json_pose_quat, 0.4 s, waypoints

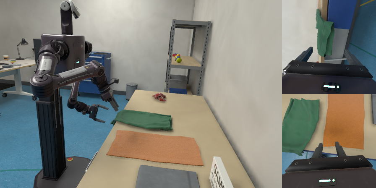R 446 -196 984, 51 10 -85, 19 -98 0, 42. L 280 112 783, 98 -1 -22, -22 0 -98, 110. Base. Camera 711 -1271 1417, -11 95 -29, 99 13 6
{"right": {"position": [0.446, -0.196, 0.984], "rotation": [0.028, -0.958, -0.092, -0.270], "gripper": 0.042}, "left": {"position": [0.280, 0.112, 0.783], "rotation": [0.439, -0.550, 0.555, -0.444], "gripper": 0.110}, "base": [0.000, 0.000, 0.000]}

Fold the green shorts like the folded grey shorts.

{"left": {"position": [0.398, 0.109, 0.779], "rotation": [0.443, -0.547, 0.556, -0.442]}}
